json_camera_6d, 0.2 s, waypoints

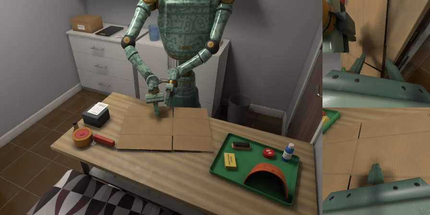R -25 38 1405, 14 98 -14, -99 13 -10, 0. L 41 -24 1509, -24 96 -16, 22 22 95, 60. Base. Camera 919, -2 -80 -60
{"right": {"position": [-0.025, 0.038, 1.405], "rotation": [0.076, -0.155, -0.985, -0.987, 0.128, -0.096], "gripper": 0.000}, "left": {"position": [0.041, -0.024, 1.509], "rotation": [-0.946, -0.190, 0.264, 0.221, 0.218, 0.951], "gripper": 0.060}, "base": [0.000, 0.000, 0.000]}

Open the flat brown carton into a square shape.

{"right": {"position": [-0.002, 0.044, 1.407], "rotation": [0.076, -0.155, -0.985, -0.987, 0.126, -0.096], "gripper": 0.000}, "left": {"position": [0.055, -0.025, 1.509], "rotation": [-0.947, -0.184, 0.265, 0.224, 0.218, 0.950], "gripper": 0.060}, "base": [0.000, 0.000, 0.000]}
